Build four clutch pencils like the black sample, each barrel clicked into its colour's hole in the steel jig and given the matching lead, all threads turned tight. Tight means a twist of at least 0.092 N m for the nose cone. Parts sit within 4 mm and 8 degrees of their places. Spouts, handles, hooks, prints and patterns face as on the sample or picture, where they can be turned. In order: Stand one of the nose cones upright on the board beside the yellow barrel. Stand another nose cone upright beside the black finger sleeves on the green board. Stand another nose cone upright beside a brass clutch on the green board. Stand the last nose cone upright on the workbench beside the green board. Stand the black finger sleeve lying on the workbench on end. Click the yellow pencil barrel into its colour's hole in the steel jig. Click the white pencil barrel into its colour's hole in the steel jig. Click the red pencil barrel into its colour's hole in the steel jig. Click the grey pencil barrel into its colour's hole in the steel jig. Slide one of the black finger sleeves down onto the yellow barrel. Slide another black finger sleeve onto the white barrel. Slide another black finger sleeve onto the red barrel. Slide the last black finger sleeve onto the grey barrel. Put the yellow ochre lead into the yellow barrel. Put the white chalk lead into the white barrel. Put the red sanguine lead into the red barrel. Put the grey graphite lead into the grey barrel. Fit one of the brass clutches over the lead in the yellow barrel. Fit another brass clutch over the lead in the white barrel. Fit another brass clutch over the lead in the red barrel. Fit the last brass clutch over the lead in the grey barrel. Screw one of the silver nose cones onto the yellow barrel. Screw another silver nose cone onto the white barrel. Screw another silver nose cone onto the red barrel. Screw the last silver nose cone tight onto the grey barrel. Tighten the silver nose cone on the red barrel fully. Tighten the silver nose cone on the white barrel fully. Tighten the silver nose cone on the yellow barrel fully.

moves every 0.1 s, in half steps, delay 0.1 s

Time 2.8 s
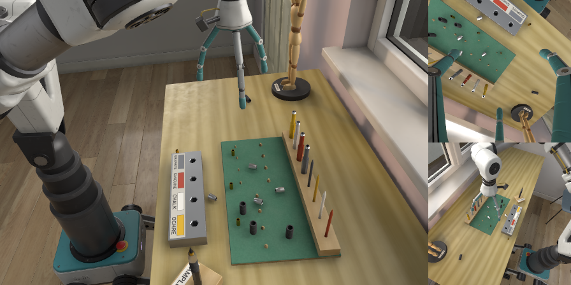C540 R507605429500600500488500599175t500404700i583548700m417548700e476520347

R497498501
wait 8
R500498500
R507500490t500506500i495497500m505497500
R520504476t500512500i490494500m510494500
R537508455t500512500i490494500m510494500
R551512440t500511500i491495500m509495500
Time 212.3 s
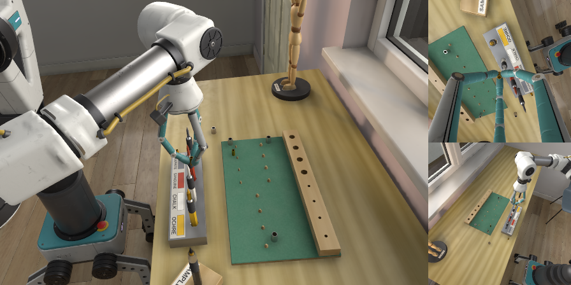C540 R479624384501600499439501579005t500490699i508505699m493504699e424565316

R488498506501500503500
hold
R496498503
hold
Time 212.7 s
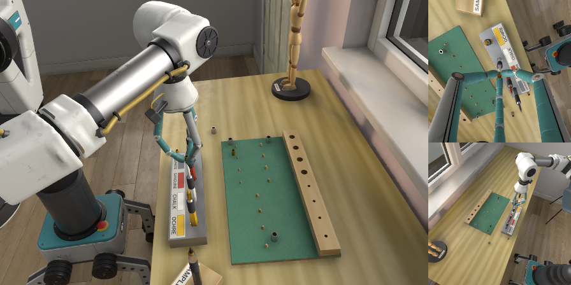C540 R477624385500600500439500579005t500490699i508504699m493504699e424565316

hold
R497502501
R497508501
R496516500
R497520501
R497526501
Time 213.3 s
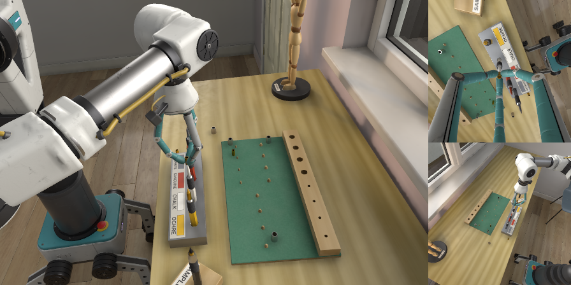C540 R477626384500600500439500579005t500490699i508504699m493504699e423566315

R497530501
R497534501
R497536501
R499530502
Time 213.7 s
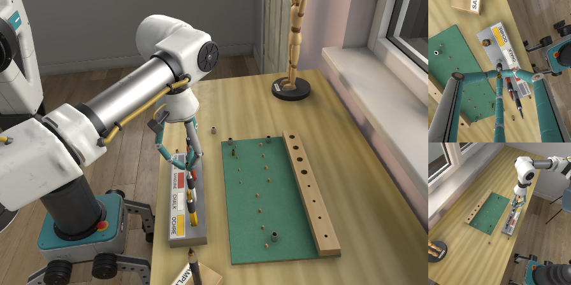C540 R477631384500600500439500579005t500490699i508504699m493504699e423567315

R499524502501500498500
hold
hold
hold
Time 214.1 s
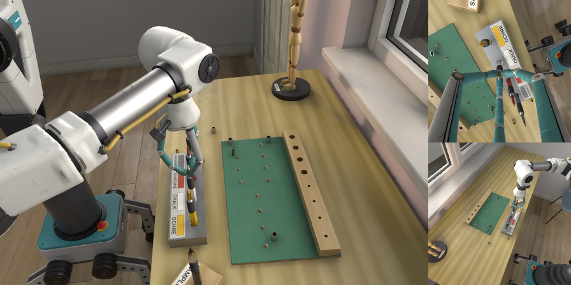C540 R477634384500600500439500579005t500490699i508504699m493504699e422568315

hold
Rt500503499i497497499m503497499
R497500501t500499500i499500500m500500501
R499498502i501501500m499501500
R499494502
R499478502t500499500i501500500
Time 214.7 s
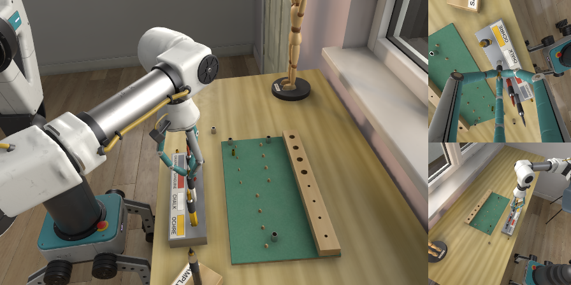C540 R477635384500600500439500579008t500489699i509505699m492505699e422568315

R496458503i501500500m499500500
R496430509500498500500t500492500i507504500m493504500
R491412520500494500500m492504500e514472509
R482412551500484500500
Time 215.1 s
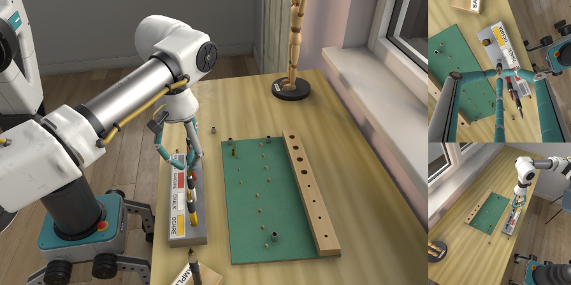C540 R477626385500600501438500578020t500482699i514508699m486508699e423566315

R472426582498476499500m497502500
R465454610498468499500i501501500
R460478625499464502500
R459502629499460502500
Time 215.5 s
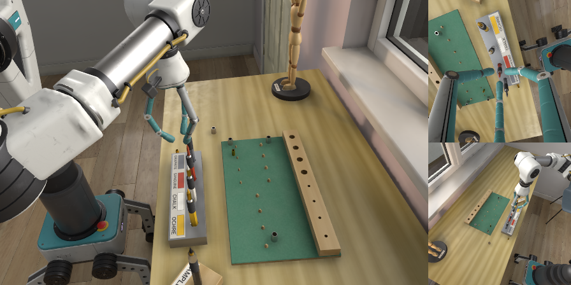C540 R472617401501600500426501568025t500481699i516510699m483510699e434563323

R459520629500460500500
R459540622500462500500e569514573
R461560614500466500500e562522569
R466582599502470501500e550532563
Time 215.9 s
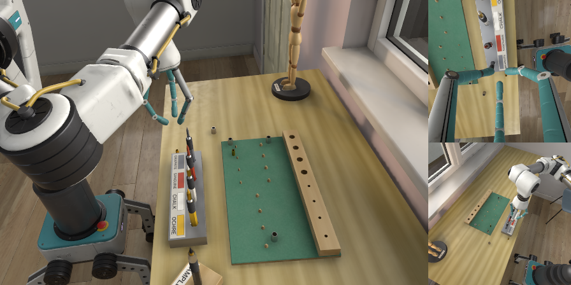C540 R466622421501600499413501550026t500481699i517510699m483510699e447564336

R471600584502476501500
R479614563502482501500
R484620548503486499500
R489618532501490498500
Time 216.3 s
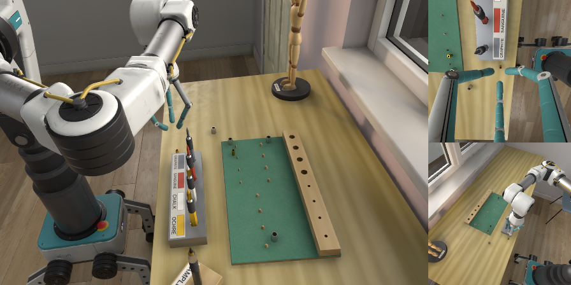C540 R463640433500600500408500539026t500481699i517510699m483510699e453572345

R491610520
R495590511
R495568506
R498538504
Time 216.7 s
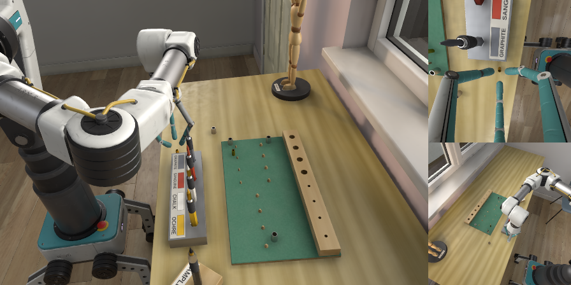C540 R462656435500600500407500537026t500481699i517510699m483510699e453581347

R497518501
hold
R497500501
hold
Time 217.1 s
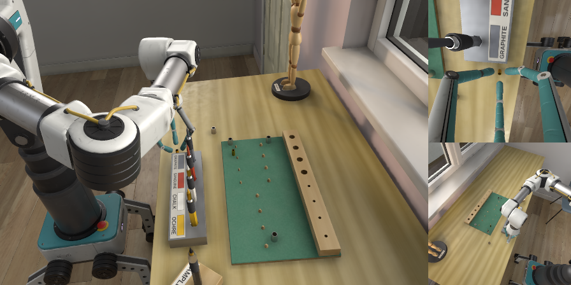C540 R462659435501600500407501537026t500481699i517510699m483510699e453582347

hold
R498508504t500504500i496498500m504498500
R499520502t500507500i494496500m506496500
R499528502t500501500i499499500m501499500
R499526502t500505499i494496498m506496498
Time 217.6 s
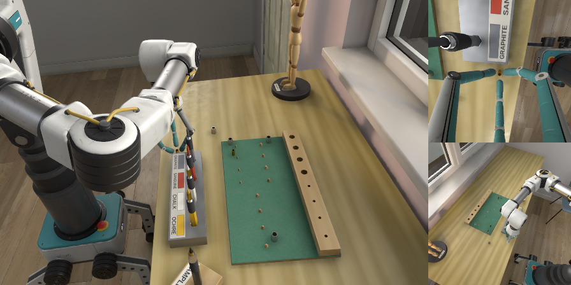C540 R462662435500600500407500537015t500486699i512507699m488507699e453583347

R499516502500498500500t500501500i498499500m501499500
R499508502t500504501i497498501m503498501
Rt500503501i498499501m502499501
Rt500502499i498499499m502499499
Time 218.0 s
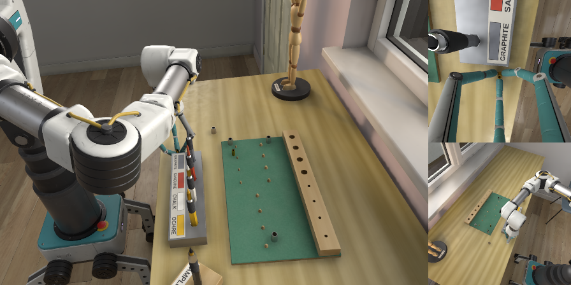C540 R462664435500600500407500536010t500489700i510505700m490505700e453585347

Rt500507498i491495497m509495497
Rt500503499i497499499m503499499
Rt500506499i493496498m507496498
Rt500507498i492495497m508496497
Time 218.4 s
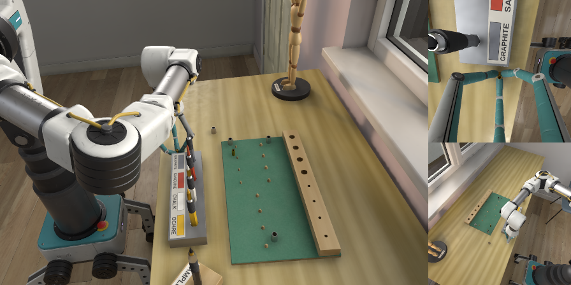C540 R462664435500600500407500536006t500490699i508505699m492505699e453585347

Rm508495497
Rt500506498
R497490501
R497472501e501482494
R497448501
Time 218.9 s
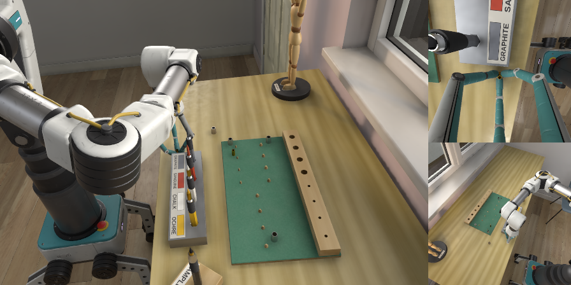C540 R462664435500600500407500536005t500491699i508505699m492504699e453584347

R500424500
R499402497
R503386493
R506378483
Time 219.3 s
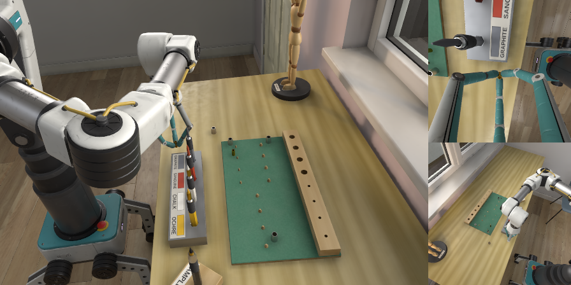C540 R462651435501600500407500536005t500491699i508505699m492504699e454577346

R510374474
R515380459
R522390440e467446449
R530414419
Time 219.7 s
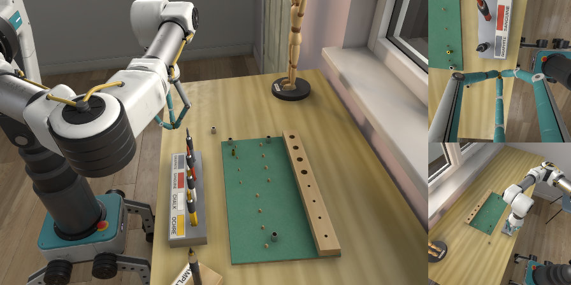C540 R464631430501600500407500536005t500491699i508505699m492504699e451568341

R538442401
R542470394
R541488395
R535500413
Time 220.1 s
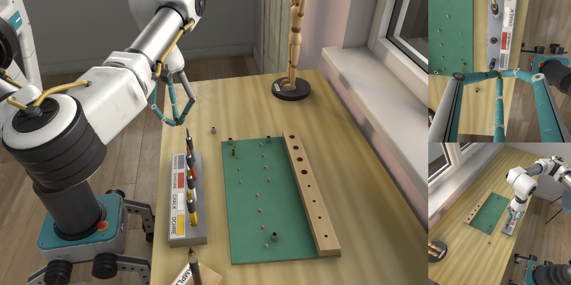C540 R471622414500600500407500536005t500491699i508505699m492504699e441565330

R526508435
R514510460
R507506481
hold
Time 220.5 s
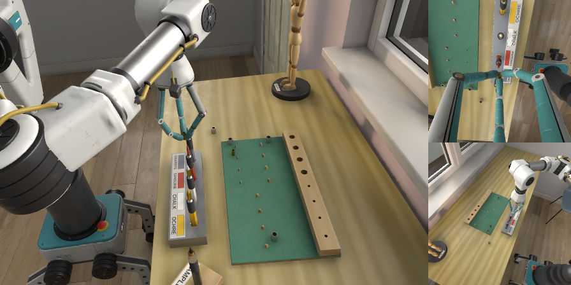C540 R475624403500600500407500536005t500491699i508505699m492504699e436566325

hold
hold
R498504499
R499508497i492494497m508497497
R499516497
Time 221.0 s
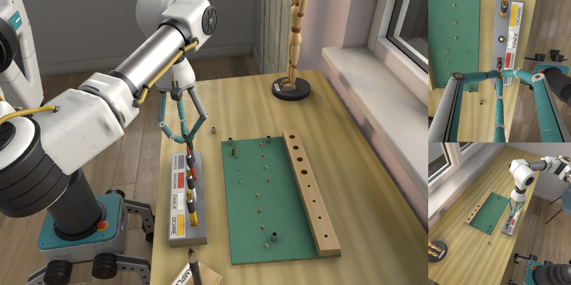C540 R475624402500600500407500536005t500491699i508505699m492504699e435566324

R498520499
R497526501
R497530501
R497534501
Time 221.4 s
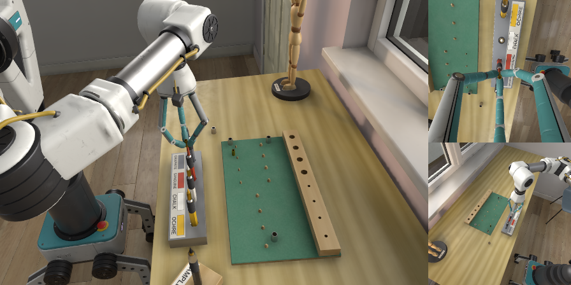C540 R476628402500600500407500536005t500491699i508505699m493505699e435567324

R499536502m507495497
R499532502
R499524502
R497516501
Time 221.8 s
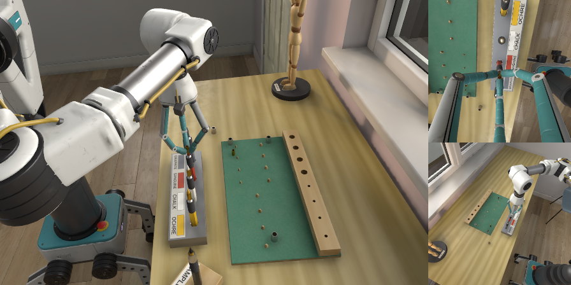C540 R476633402500600500407500536005t500491699i508504699m493505699e435569324

hold
hold
hold
R499502502t500503499i496497498m503498499
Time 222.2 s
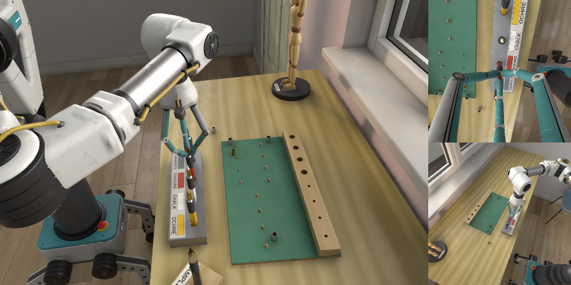C540 R476634402501600500407500536005t500491699i508504699m493505699e434570323

R499500502t500501500i500500501m500500501
R497498501t500499500i501501500m499500500
R497494501
R496480503t500499500i500500499m500500499e498488499
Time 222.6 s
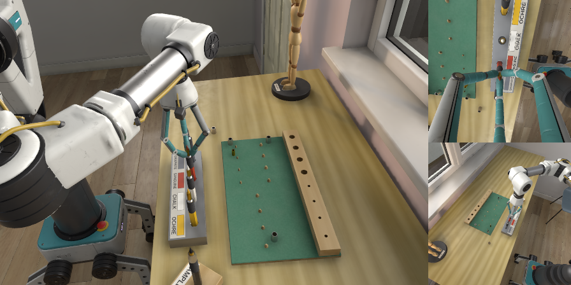C540 R476635402500600500407500536008t500490699i509505700m491505699e434570323

R498462504t500498500i501500500m499501500
R505438509500498500500t500491500i506504500m493504500
R514426518500494500500i507504500
R536444541500484500500
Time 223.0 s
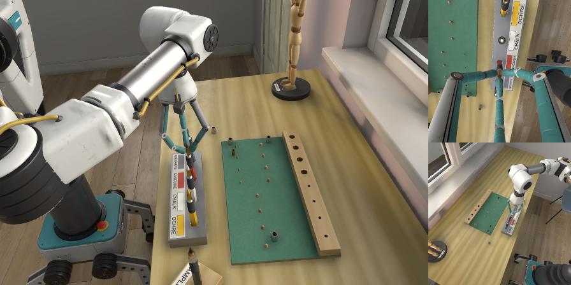C540 R476628402500600500407500536017t500484699i512507699m488507699e436566325

R560478564500472500500
R575518580500466500500
R580544583500464500500
R577562581500466500500
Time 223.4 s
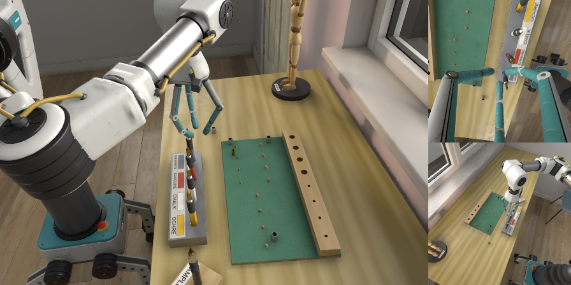C540 R486625412500600500402500521025t500481699i517510699m484509699e447567336

R570572576500468500500
R566586567499470497500e543532567
R555594557501474498500e534534558
R541598544502480496500
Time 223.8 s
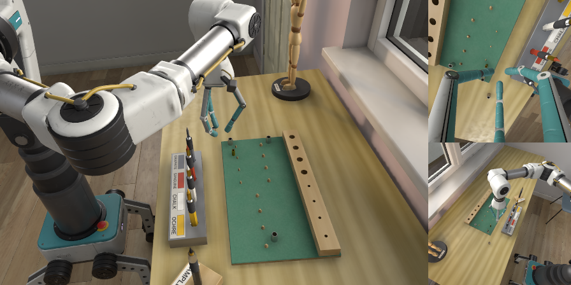C540 R498638424499600500400499503025t500481699i517510699m484509699e455572348

R527594531502486496500
R516580518
R506558510
R502534505
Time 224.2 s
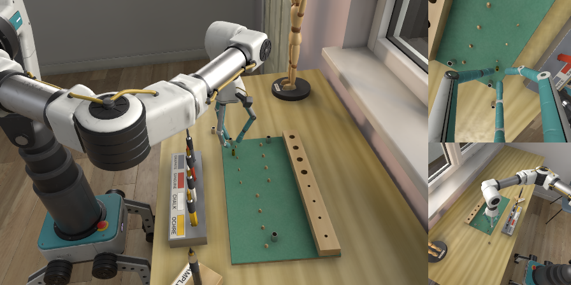C540 R503653429500600500400500495025t500481699i517510699m484509699e457578353

R498516504
hold
hold
hold
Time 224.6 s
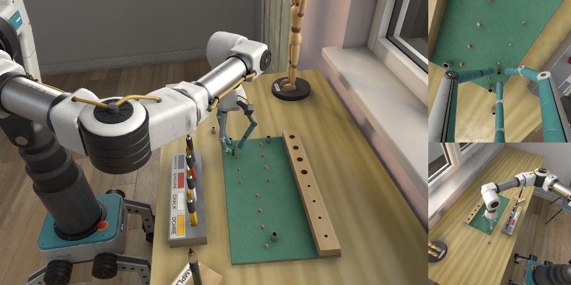C540 R503657429500600500400500495025t500481699i517510699m484509699e457579353

R499508502t500502500i498499500m501499500
R498518504t500507500i494496500m506497500
R500526504t500501500i498499500m501499500
R500526504t500505499i493496498m507496498
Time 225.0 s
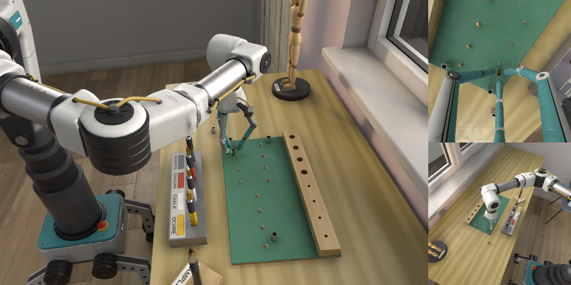C540 R503659429500600500400500495016t500485699i513507699m488507699e457580353

R500518504t500503500i497499500m502499500
Ri497498501
Rt500503501i498499502m501499502
Rt500501500i498499500m501499500
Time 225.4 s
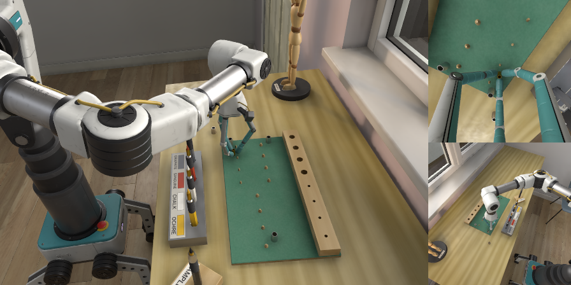C540 R504662430500600500400500495010t500488699i509506700m490506699e457581354

R497498501t500506498i492495497m508496498
Rt500507498i492495496m508496497
Rt500505499i494496498m506497499
hold
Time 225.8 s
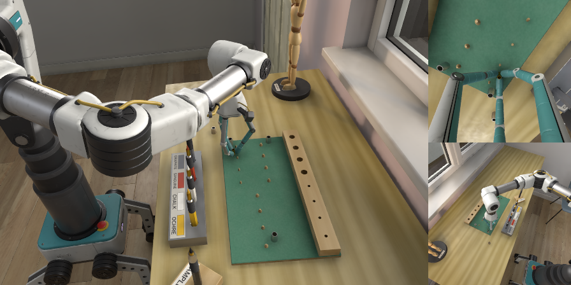C540 R504662430500600500400500495005t500490699i507505699m492505699e457581354

Rm505497498
hold
R497490501
R497474501t500505498i494496497m505496498
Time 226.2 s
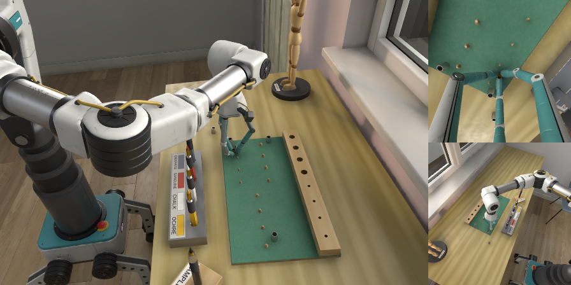C540 R503662430500600500400500495005t500490699i507505700m492505699e457581354

R497450501
R494426499t500506498
R486404498i494495497m506496497
R476388495
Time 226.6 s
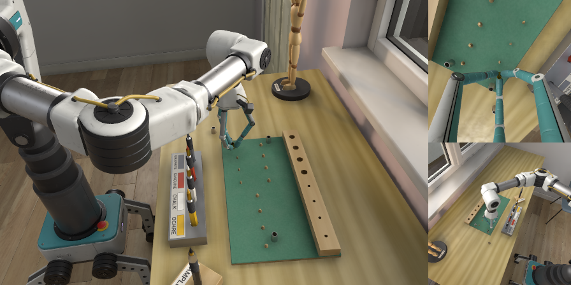C540 R503652429500600500400500495005t500490699i507505699m492504699e457577352

R462384491499500502500m507496497
R445386485
R426400478
R409416472i493495497
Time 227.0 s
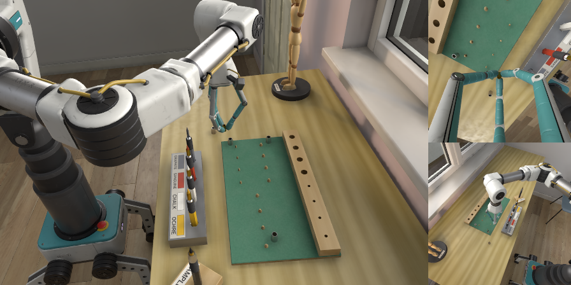C540 R495634427500600500400500495005t500490699i507505699m492504699e455569348

R401434471t500507498
R402448469e463476447
R415466475
R432482481
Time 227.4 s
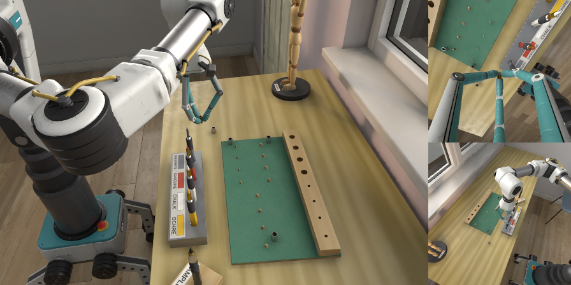C540 R480624422500600500400501495005t500491699i507505699m492504699e450565339

R455494487
R476498495
hold
hold
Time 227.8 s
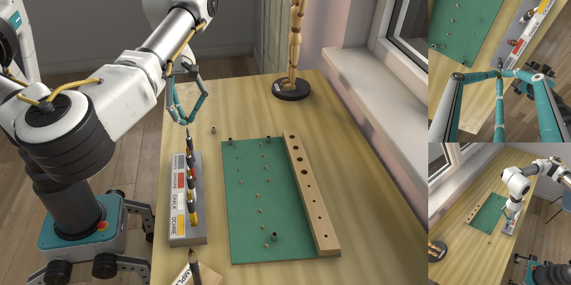C540 R474624420500600500400500495005t500491699i507505699m492504699e448565337

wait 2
R498502499
R499508497
R498516495
R499522497
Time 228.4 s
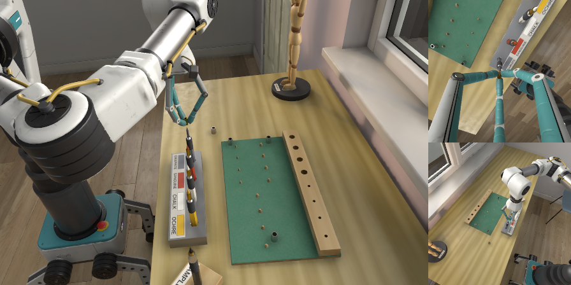C540 R474625420500600500400500495005t500491699i507505699m492504699e447566336

R498526499
R497530501
R497534501
R497536501
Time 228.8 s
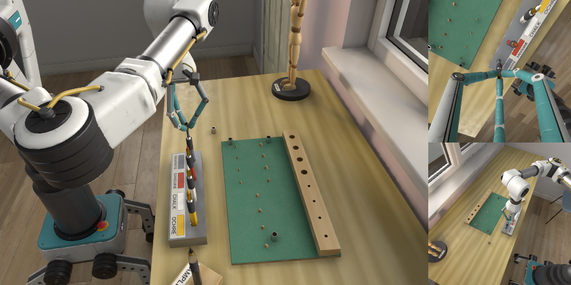C540 R474629419500600500400500495005t500491699i507505699m492504699e447568336

R499532502
R497526501
hold
hold
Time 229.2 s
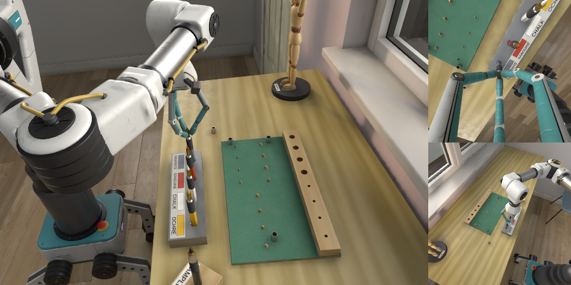C540 R474634419499600500400499495005t500491699i507505699m492504699e446570336

hold
R499502502
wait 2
Rt500503499i497497499m504498499
R497500501t500499500i500499500m500500501
R497498501i501500500m499500500
R497494501
R498478504t500499500i501501500m499500499
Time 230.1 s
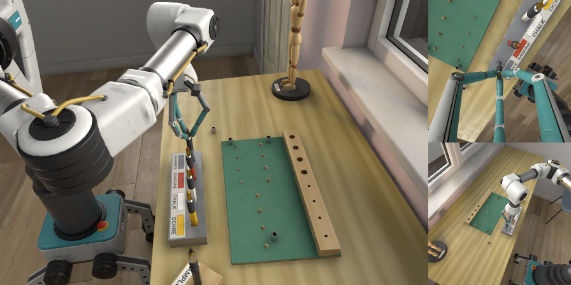C540 R474635419500600500400500495008t500489699i508505699m491505699e446570335

R500458504498496499500i501501500m499501500
R506438510498484499500t500492500i507504500m494504500
R515430516500464500500t500490500i509505500m492505500
R527454526500436500500t500492500i508504500m492504500
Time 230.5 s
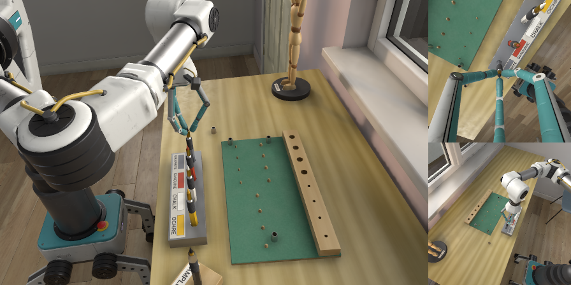C540 R475628420500600500400500491016t500484699i512508699m488507699e448567337

R538490536500412500500
R548520543500396500500e529506541
R551536546500390500500i501500500
R551542546501386498500
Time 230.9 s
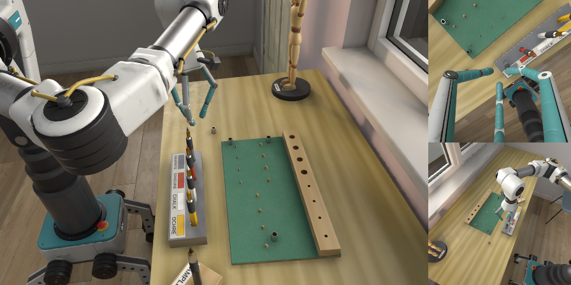C540 R482626425499600500416499445029t500479699i518511699m482510699e453567344

R551544546501386498500
R552548545501386498500
R552552545501386498500
R552558545501386498500
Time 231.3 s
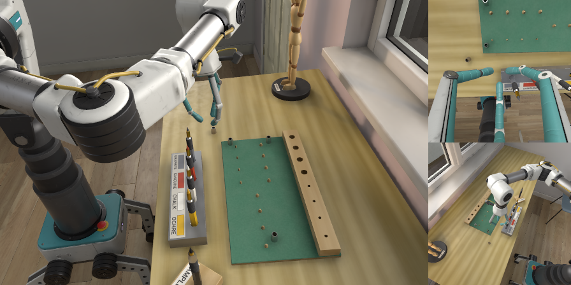C540 R491634433499600500466500406029t500479699i518511699m482510699e458570352

R550566544501388498500
R545578541500396500500
R538586536501412498500
R526580525501438498500
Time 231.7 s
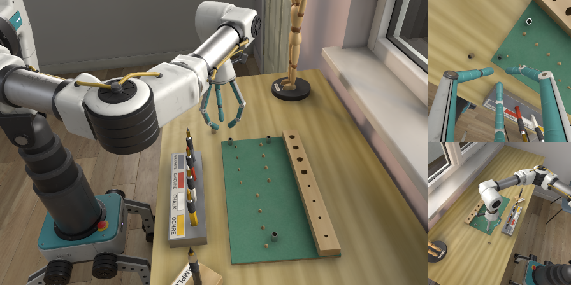C540 R499646439499600500527500404029t500479699i518511699m481510699e461575361

R515562514501462498500
R506538507
hold
hold
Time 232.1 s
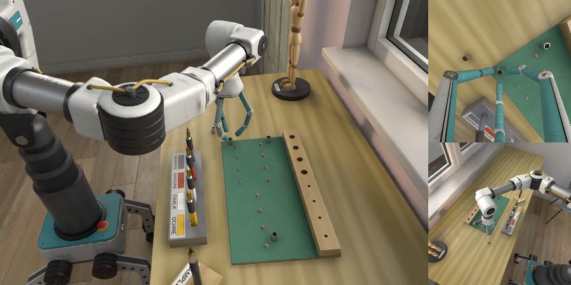C540 R502656442499600500548500412029t500479699i518511699m481510699e462579363

hold
hold
R498510499t500504500i496498500m503498500
R498522499m506497500
R496532498t500505500m503498500
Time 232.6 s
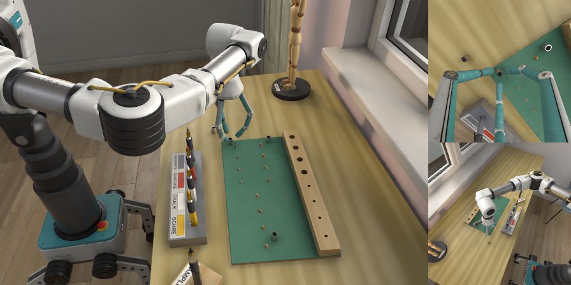C540 R502657442500600500548500412026t500481699i517510699m483510699e461580363

R496532500t500505500i496498500m503498500
R497522501i496498500m503498500
Rt500503500
Rt500503499i497498499m503499499
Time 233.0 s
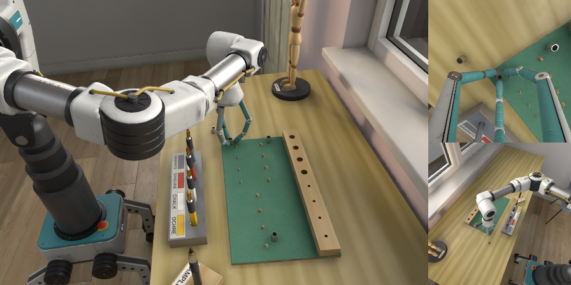C540 R502662442500600500548500412015t500486699i512507699m487507699e461582363

R497500501t500506498i492495497m507496497
Rt500509497i489493496m511494496
Ri489494496
hold
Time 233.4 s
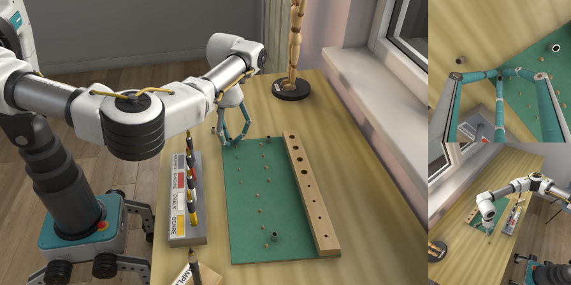C540 R502662442500600500548500412012t500488699i511506699m489506698e461582363

hold
R496482498
R494464493500496500500
R490440475500486500500
